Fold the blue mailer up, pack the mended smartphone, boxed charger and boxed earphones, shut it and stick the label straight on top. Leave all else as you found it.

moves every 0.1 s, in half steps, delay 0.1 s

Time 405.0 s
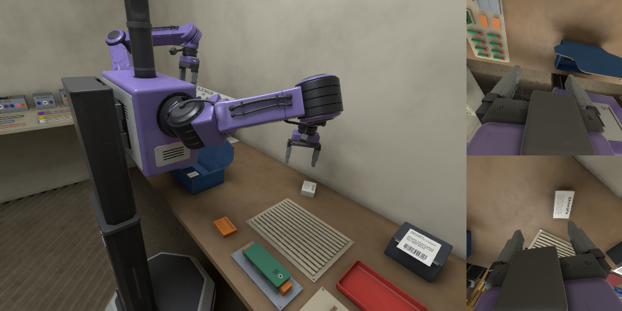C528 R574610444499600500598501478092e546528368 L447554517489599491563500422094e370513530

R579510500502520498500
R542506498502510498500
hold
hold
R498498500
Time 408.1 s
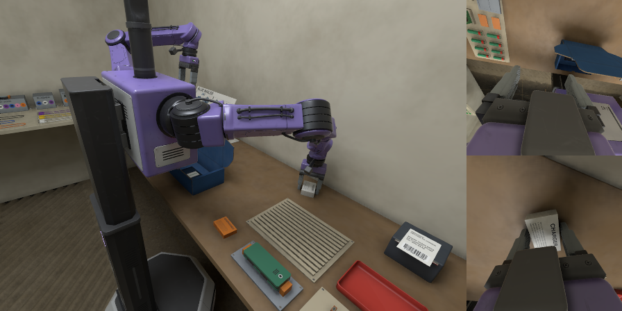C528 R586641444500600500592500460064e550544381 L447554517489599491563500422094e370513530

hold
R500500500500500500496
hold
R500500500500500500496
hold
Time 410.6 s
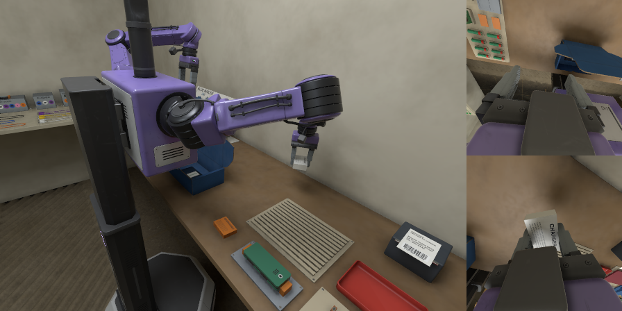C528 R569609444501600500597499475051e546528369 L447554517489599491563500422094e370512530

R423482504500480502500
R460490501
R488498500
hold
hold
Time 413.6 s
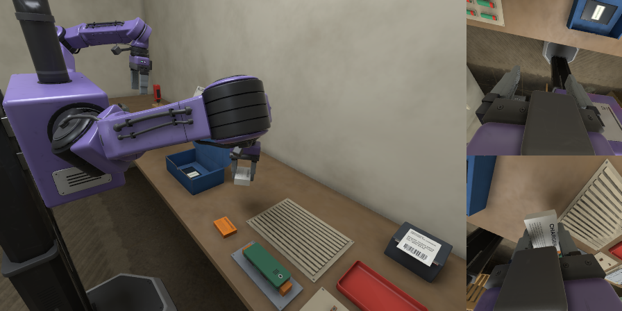C528 R511607409500600500599500489051e502525330 L404554483489599491563500422094e327513495

R395508539498466500500e505490548
R406508574498464502500
R415506595498466502500
R420506606500466502500
R420504608502466502500e491498619
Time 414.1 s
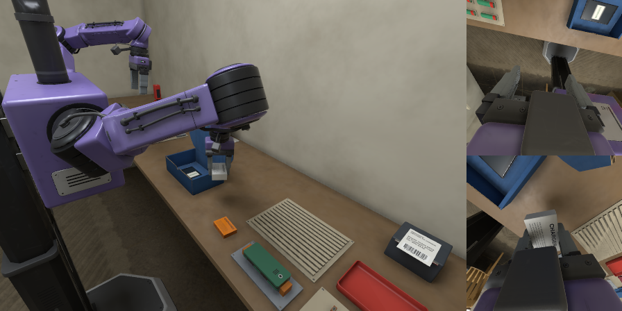C528 R490609421500600499599500514051e502523342 L404554483489599491563500422094e327513495

R420504608502464500500e486508616
R420504608502464500500e480516615
R422504608502466500500e470516615
R422504610502466502500e463520610
R422504610502466502500e456524607
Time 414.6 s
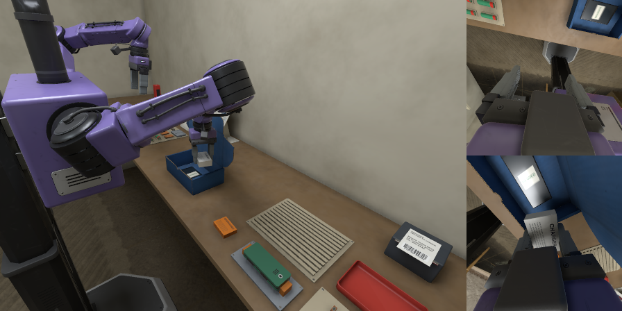C528 R473610444500600499592500539051e498524368 L404554482489599491563500422094e327512495

R420504608502464502500e450530605
R420504608502464500500e441534602
R425504603502468500500e437534593
R448502572502478500500
R475500539
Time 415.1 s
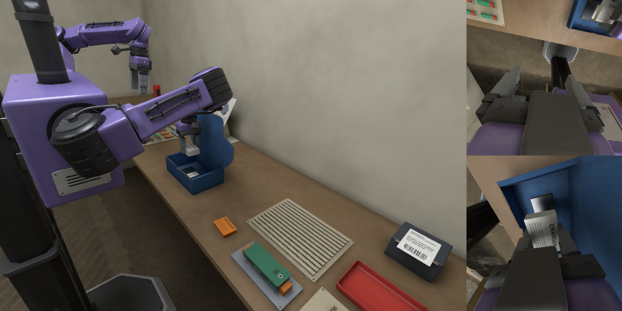C528 R456611466500600499579501561051e487530391 L404554483489599491563500422094e327513495

hold
R502500500
hold
R502504500
R502524502
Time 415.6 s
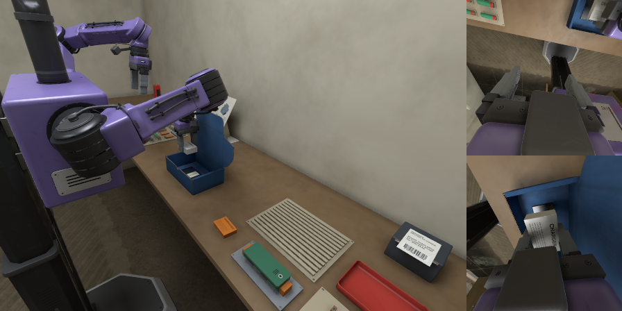C528 R454612469500600500577500564051e484531395 L404554482489599491563500422094e327513496

R502548502
R502570500
R502578500e500546512
R502582500e502554510
R500580500e498550511
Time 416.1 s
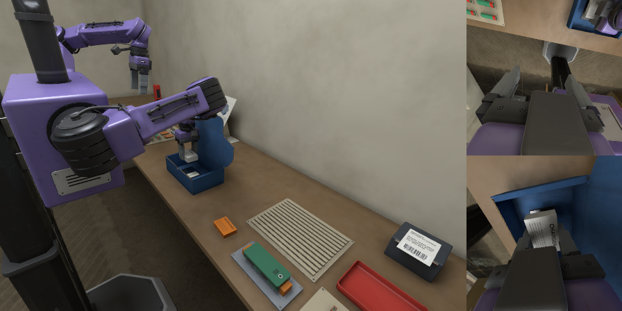C528 R455625469500600500577500564051e484539397 L404554482489599491563500422094e327512496

R500570498e496538509
R500556500e494530509
R500540500e497524505
R500530500
R500516500
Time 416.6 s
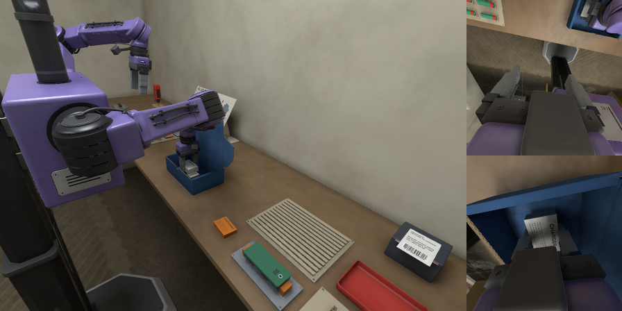C528 R455637469500600500577500564051e483546399 L404554483489599491563500422094e327513495

hold
hold
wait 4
R500502500500500500515
hold
R500500500
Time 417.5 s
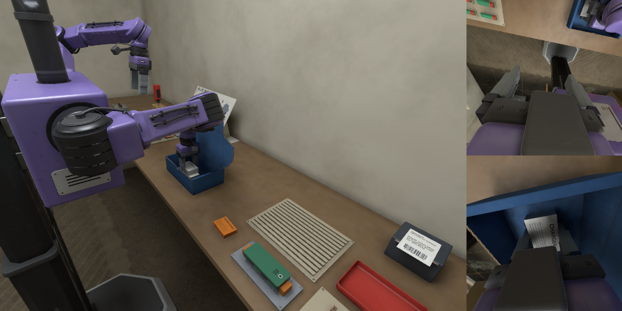C528 R455638469500600500577500564064e482547399 L404554482489599491563500422094e327512496

hold
hold
hold
hold
R500478500
R500452498
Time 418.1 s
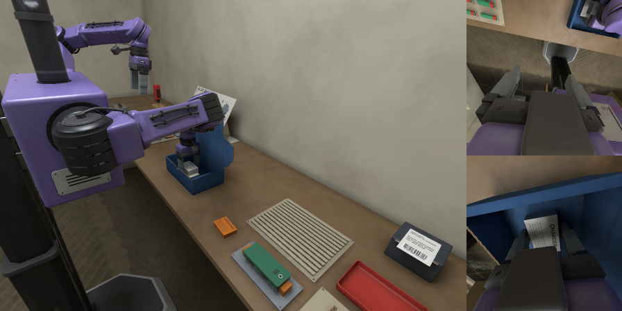C528 R455638469500600500577500564066e482547399 L404554483489599491563500422094e327512496

R498422498
R495406495e509444482
R493392495e509444480
R498390488500500500503
R520418456
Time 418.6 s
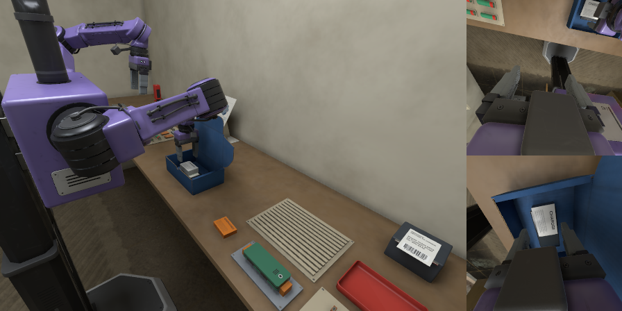C528 R454620469500600500577500563068e484537396 L404554483489599491563500422094e327513496

R544458419500502500504
R561488389498504500500e566470403
R568498380498506500503e566480391
R569500378e560486383
R569500378498504500504e551488379
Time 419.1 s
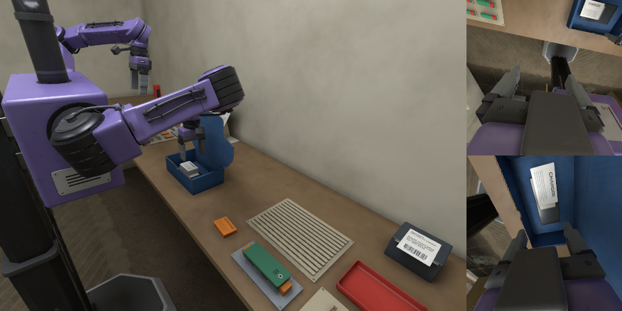C528 R465612448500600501579499562076e496527375 L404554482489599491563500422094e327513496

R567500378498504500500e544492372
R567500378498506500503e535498368
R569502378e524504366
R569502378498504500504e516512361
R569502378498504500500e505518357
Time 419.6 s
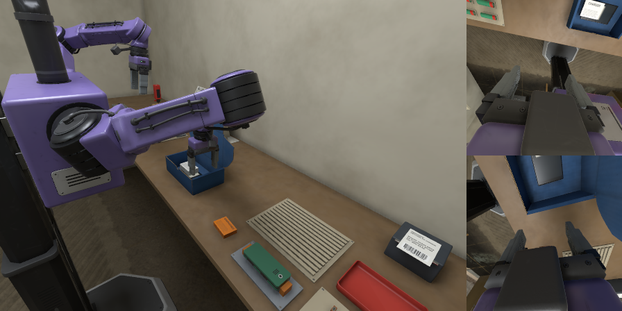C528 R478612425500600501581500559087e503526353 L404554482489599491563500422094e327513496

R567500378498504500503e494526353
R567500378498506500500e482536353
R567500378498506500504e469548353
R569502378
R565502385498504498500
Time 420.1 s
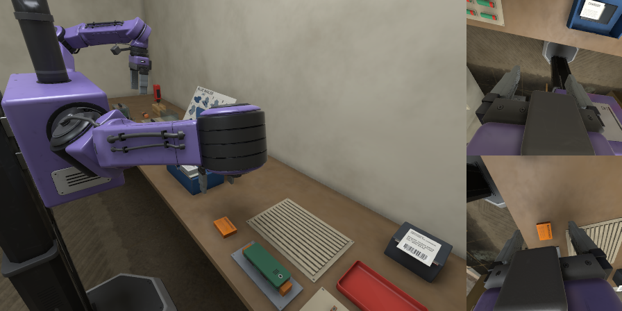C528 R494611396499600501583500556094e499535314 L404554482489599491563500422094e327513496

R546502418
R523502457
hold
hold
R500502500498500500500
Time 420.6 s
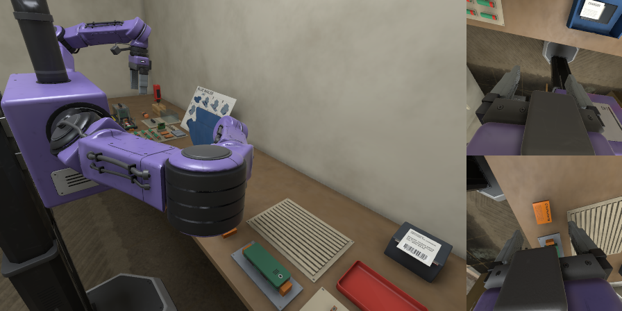C528 R500611386500600500583500555094e494541303 L404554483489599491563500422094e327512496

R500506498498500500496
R498528498
R496556501500502500496
R494580503
R496590501500502500496
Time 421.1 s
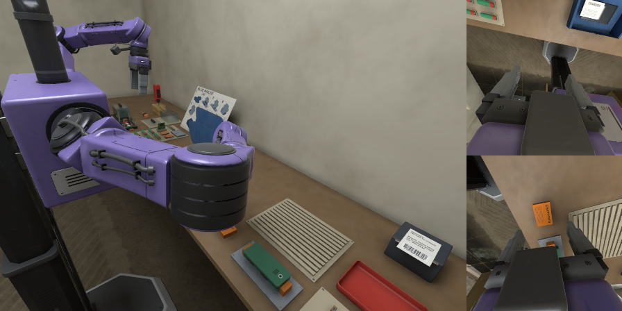C528 R500617386500600500584500555087e495541305 L404554482489599491563500422094e327512496

R498592500
R500588498502500500496
R500562500
R500530500502500500497
hold
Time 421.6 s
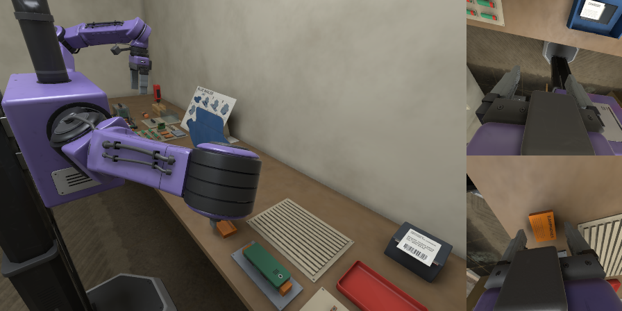C528 R499635386500600500584500554076e498543310 L404554482489599491563500422094e327512496

hold
hold
hold
R500514498500500500497e500510500
R501526496500500500496
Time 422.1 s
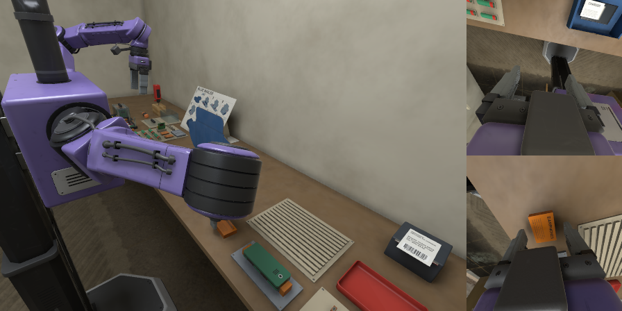C528 R499635386500600500584500554073e498543311 L404554482489599491563500422094e327512496

R501536494500500500496
R502534498
R500524498500500500497
hold
R500502500
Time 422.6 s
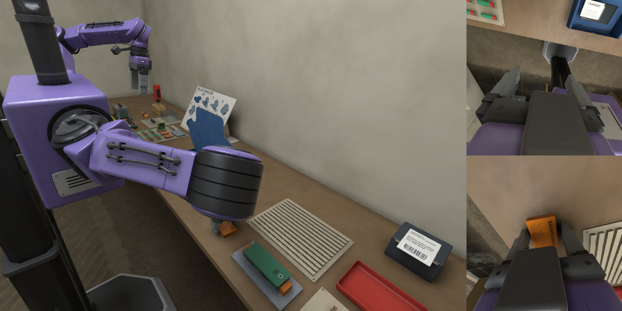C528 R500641385500600500584500554066e499545312 L404554482489599491563500422094e327513495

R500500500500500500496
hold
R500500500500500500496
hold
R500500500500500500496
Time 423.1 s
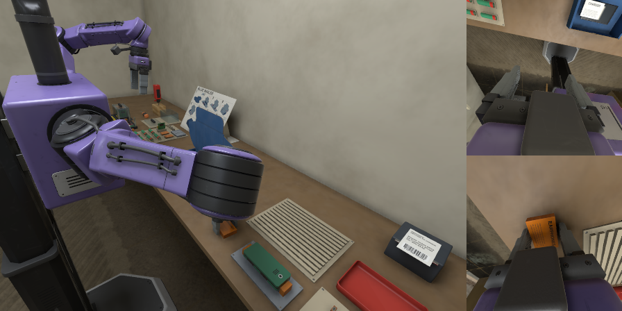C528 R500642385500600500584500554058e499545312 L404554482489599491563500422094e327513495

hold
R500500500500500500496
hold
R500500500500500500496
hold
R500500500500500500496
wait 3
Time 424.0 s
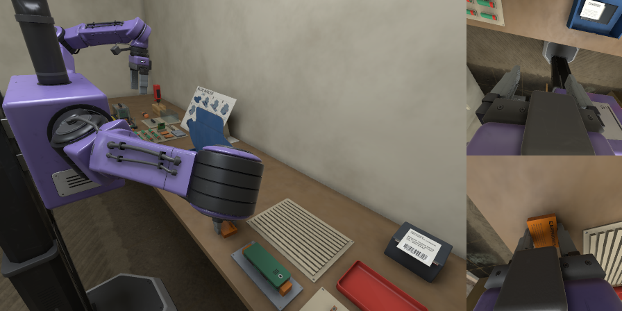C528 R500642385500600500584500554049e499545312 L404554482489599491563500422094e327513495

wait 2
R498478500
R500452500
R500416500
R500394500
R498378500
R497380507
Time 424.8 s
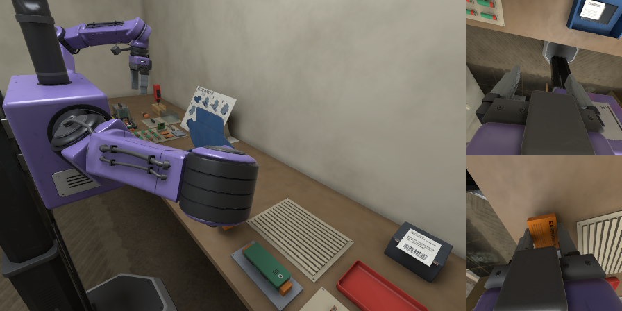C528 R500627385500600501584500554049e495542306 L404554482489599491563500422094e327513495

R482414538498498500500e511466525
R466454573498496500500e536452577
R451486602498494500500
R448496615
R446498616502494502500
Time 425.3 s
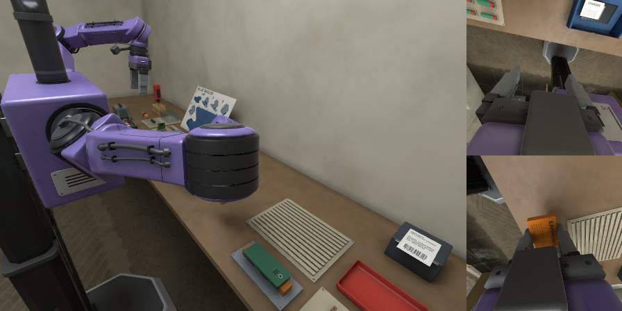C528 R495613395500600499583500556049e499535315 L404554482489599491563500422094e327512496

R445496614502494502500e520468633
R445496612e511478628
R447496613502494500500e501482630
R448496615502494500500e493488627
R448496615502494500500e486494623
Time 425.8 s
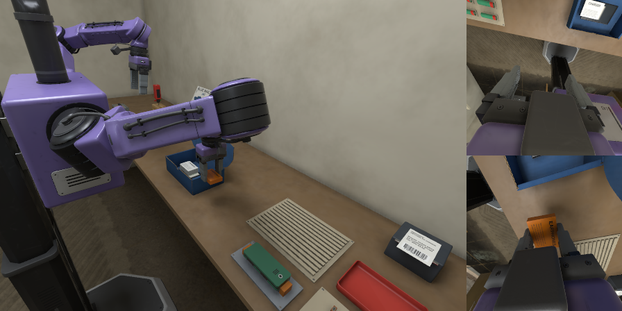C528 R484613419500600499581501559049e504527344 L404554482489599491563500422094e327512495

R445496614502494500500e479500618
R447494613e470502615
R447496613502494502500e465510610
R451496609e459510601
R465498575e470510570
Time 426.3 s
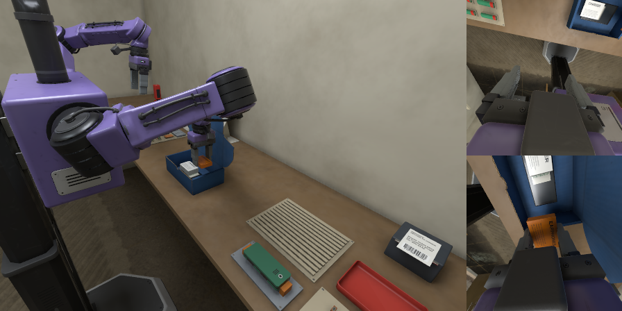C528 R472612443500600499578500562049e499527370 L404554482489599491563500422094e327512496

R481498540502498500500
hold
hold
hold
hold
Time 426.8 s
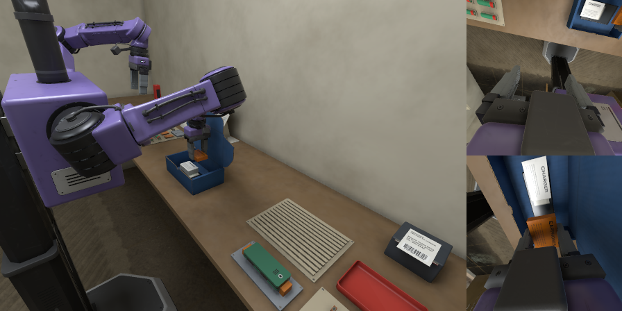C528 R468612453500600500577500564049e495528379 L404554482489599491563500422094e327512496

hold
R500524500
R502550498
R502574498e504542513
R502578500
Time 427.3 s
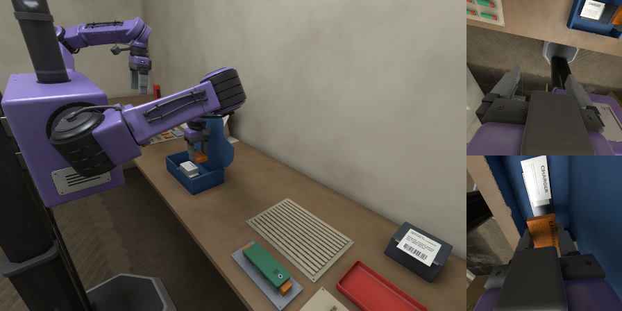C528 R468615453500600500577500564049e495529380 L404554482489599491563500422094e327512496

R500582500
R500580500
R498570498
R500556498e499532508
R500540500e501526504
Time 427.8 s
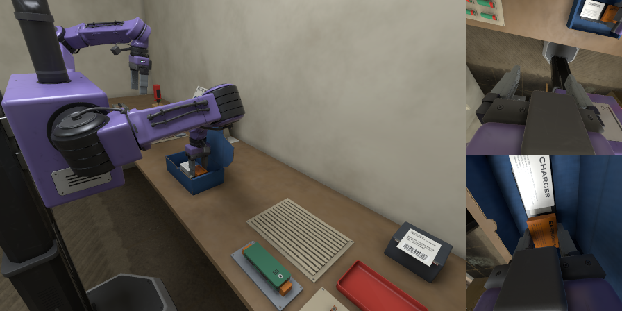C528 R468632453500600500577500564049e495539384 L404554483489599491563500422094e327512496

R500530500e501524504
R500516500
hold
hold
hold
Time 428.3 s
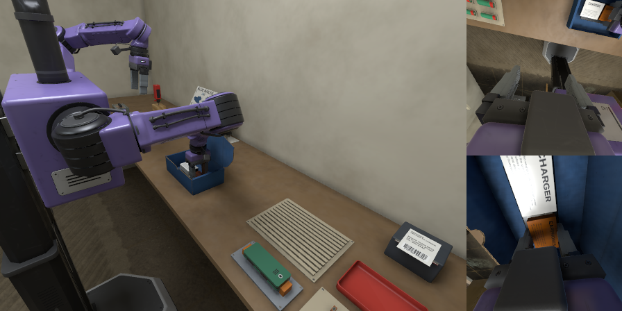C528 R468638453500600500577500564049e495543384 L404554482489599491563500422094e327512496

hold
hold
hold
hold
hold
R500500500500500500515
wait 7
R500498498
hold
hold
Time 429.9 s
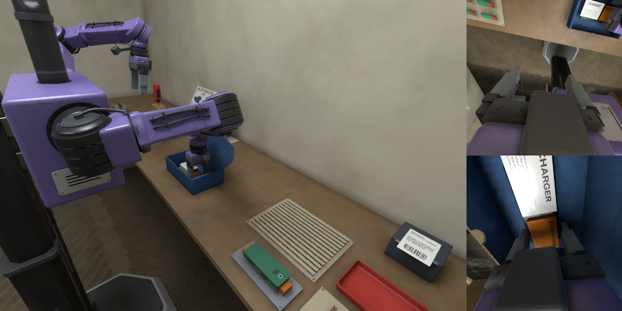C528 R468638453500600500577500564064e495543384 L404554483489599491563500422094e327512496

hold
R500478500
R500454500
R498422498
R495406495e502446479
R495390495e501440473
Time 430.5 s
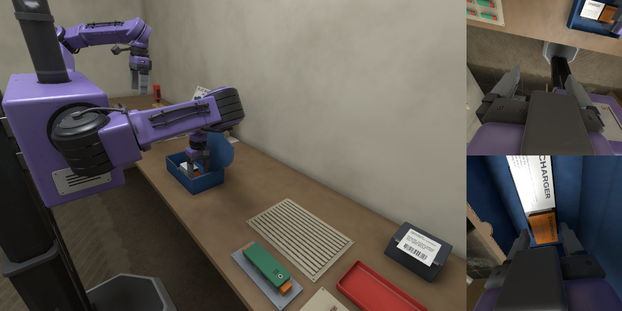C528 R468632453500600500577500564064e495539383 L404554483489599491563500422094e327512496

R496386491500500502497e504442465 L505504503499504496495
R512394467510500508500e523452427 L525522524499520482500e499552531
R530410444517500517495e543472378 L549544546496540464495e497596549
R547424424526500522500e552496338 L566562563495554450500e491616550
R555428421529500527500 L575566568494560444495
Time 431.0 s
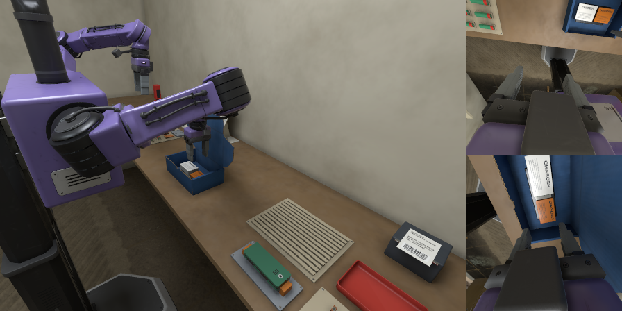C528 R469609448496600505577500564058e499527371 L407557486497600491554494416084e327519500

R556428425536500530500 L573564568496562442500
R555428435541500537500 L571562566496562442494
R558428449551500544500 L571562566496562442500
R563428464555500547497 L571562566496560442495
R566436484555500547500 L573562566498560442500
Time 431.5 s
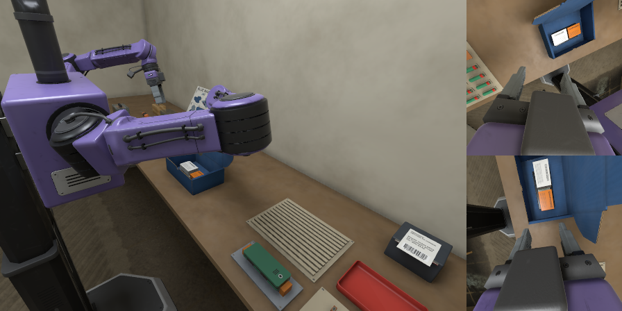C528 R482591432470588536577500564058e504537326 L424572501533591477500476403068e324539504

R566446504551500544500 L571562566498560442495
R565462531543500537500 L567562565496560442500
R563476556536500528500e513536526 L565562566496560442495
R562488574529502523500 L565560566496560442500e587512531
R557494579524502520500 L566560563496558444500
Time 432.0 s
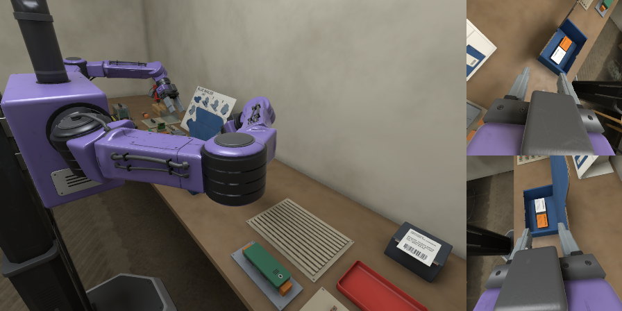C528 R494582435450562560577500564055e503544320 L437584513551574456453481414058e331540507

R541498558517502513500 L567558547495550452500
L569554524493536461500
L569552500493520473500
L566548482493508483503
R499500496500500500500 L547532481
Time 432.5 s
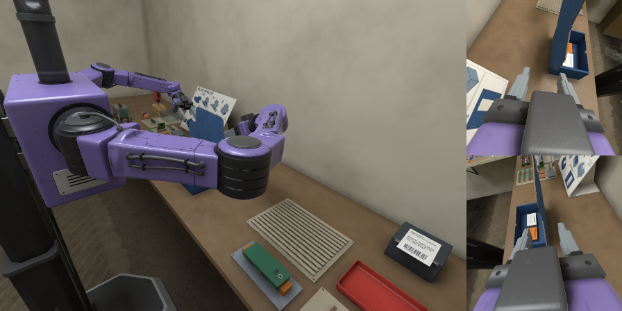C528 R502581446445550567577500564055e506549329 L451597522554553435424498436058e354546513

L526516489497500496500
L510504498
R498500500 L502500500
hold
hold
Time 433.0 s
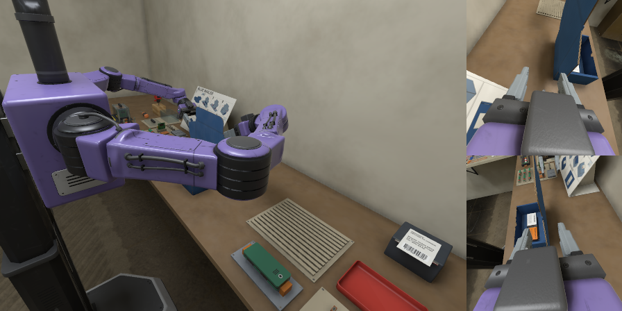C528 R502581445445550567577500564055e506549329 L458601520555550433423500436061e360549513

hold
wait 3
L500498502
hold
hold
hold
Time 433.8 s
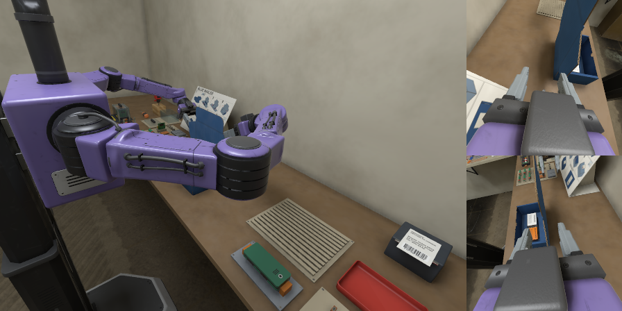C528 R502581445445550567577500564055e506549329 L458601520555550433423500436061e361549513

hold
R473520531500500500495 L512500486
R448542560500500500489 L523500471
R424562587 L531500460
R426560587500500500486 L530502462
R448544560 L519500472
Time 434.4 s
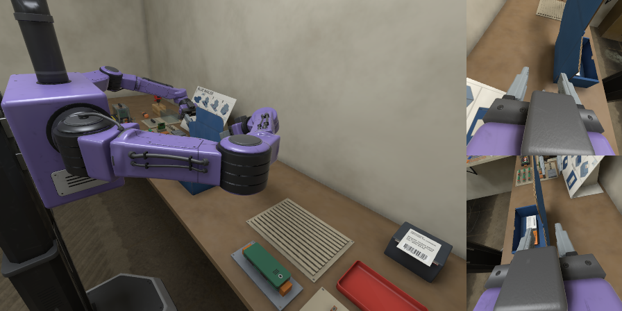C528 R495586453445550566577500564044e507550336 L461601517555550433423500436061e362548513

R473520529500500500486 L507500484
L497498492
R498500498500500500484 L491498494
L489500494
L484500491
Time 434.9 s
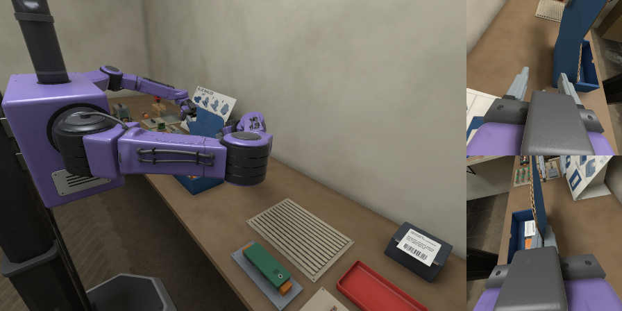C528 R488592461444550566577500564007e507552342 L462601513555550433423500436061e361548513

L476500480
L470498469
L470500457
L475500450
L484500444
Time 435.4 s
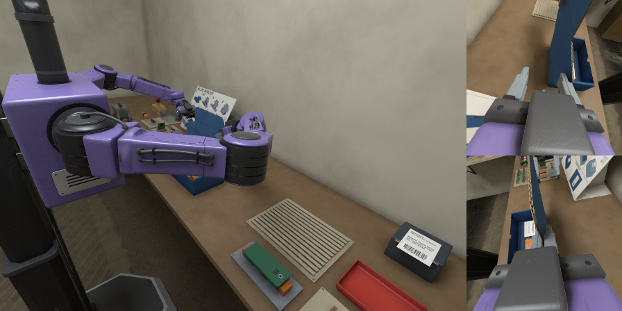C528 R488592461444550566576500565007e507552343 L458601508555550433423500436061e354547513

L495500440
L507500440
L518500440
L527500446
L534500451500500500488
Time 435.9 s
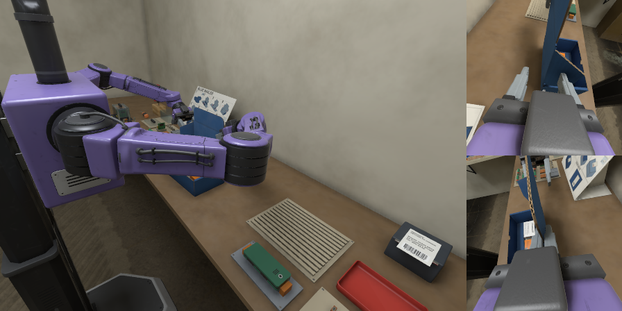C528 R489592461444550566576500565007e507552342 L457601495555550433423500436061e350545512

L539500458
L543500466500498500477
L535500479
L525500493
L513500502
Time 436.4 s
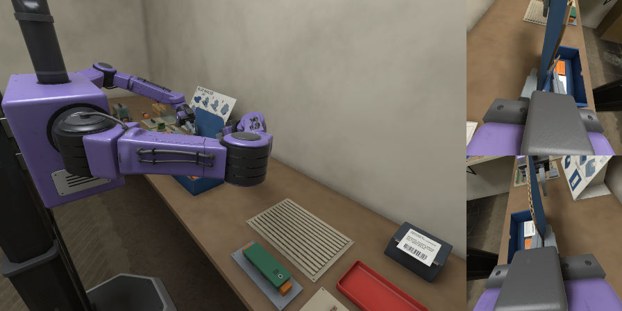C528 R489592461444550566577501564007e507552342 L464601488555550433423500436029e356545513

L505500503
hold
L500500502500500500471
hold
hold
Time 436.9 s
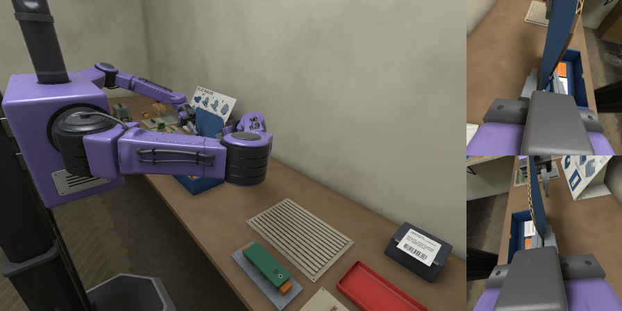C528 R489592461444550566577500564007e507552342 L465601488555550433423500436011e357545513

hold
R500500500500502500524
hold
R500500500
R500500500500500500500
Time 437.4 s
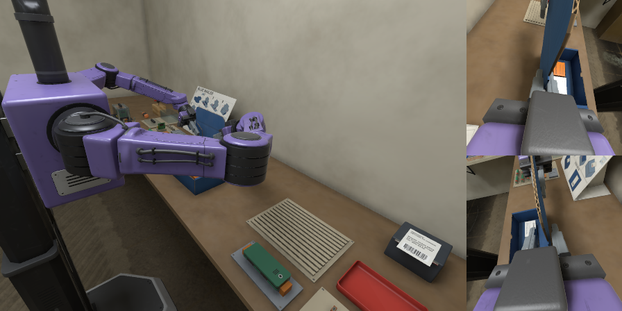C528 R488592461445550567577500564031e507552342 L465601488555550433422500437009e357545513

R505496495500500500511
R528476473
R554454448500500500510
R573440432
R582444438500500500503
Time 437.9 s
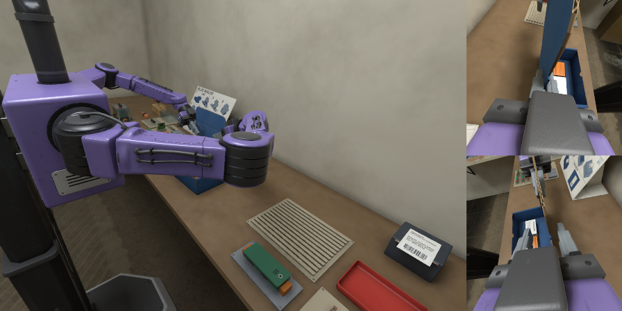C528 R494587456445550567577500564052e507549336 L465601488555550433423500436009e357545513

R593466475
R598494515500498500503
R579536530
R545570522
R511600504e499546516
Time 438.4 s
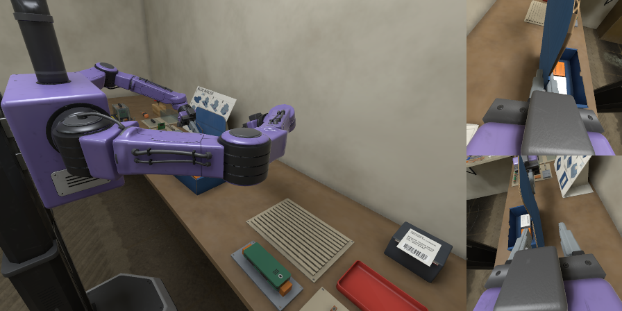C528 R511583453444550566577500564058e507549340 L465601488555550433423500436009e357545513

R490604492500502500500 Le496508501
R476578478
R462542470500502500503
R452512468500500500503
R442504474
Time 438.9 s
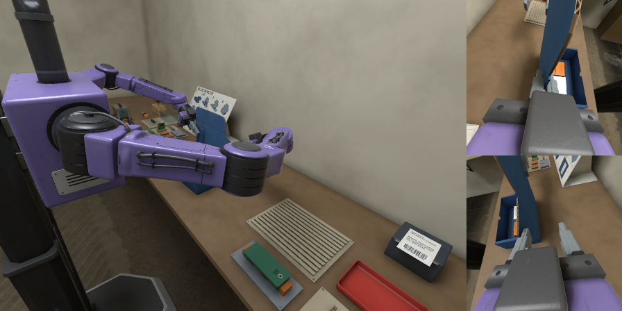C528 R509601451445550567577500563060e506556337 L465601488554550433422500437009e357546513

R440502484
R438500497
R439500511
R441498523
R445498534
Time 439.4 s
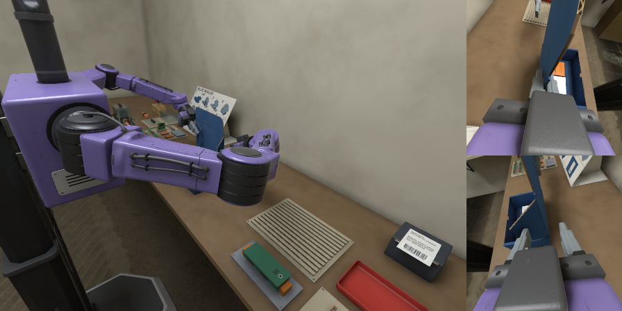C528 R498601448445550567577500563060e506555333 L465601488553550432421500438009e357546513

R451498541500498500490
R460498548
R470500548500500500478e503504540
R487500539e501506530
R489500528500500500490
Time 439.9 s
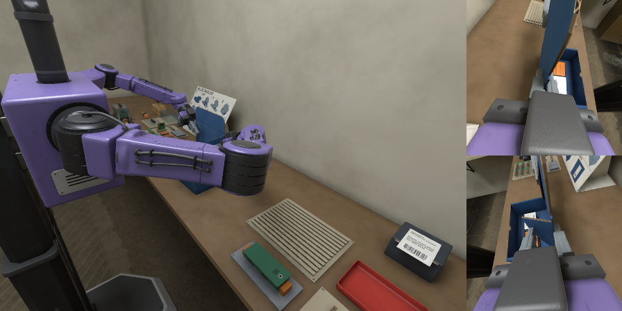C528 R489601457445550567577500564030e507555339 L465601489554550433422500437009e357546513

R489500520500498500490
R488500514500498500490
R486500511500498500490
R483500509500498500493
R483500509500498500493
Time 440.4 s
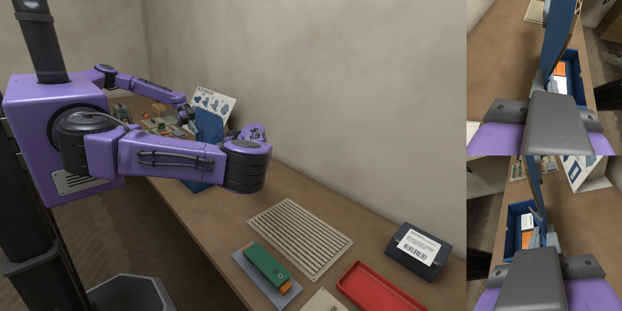C528 R490601459446550567578500563008e507555341 L464601490554550433422500437009e356546513

hold
hold
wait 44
R484500511500498500524 L512500488500496500521
R486500513 L514500489
R492500512500498500539 L513500492500496500540
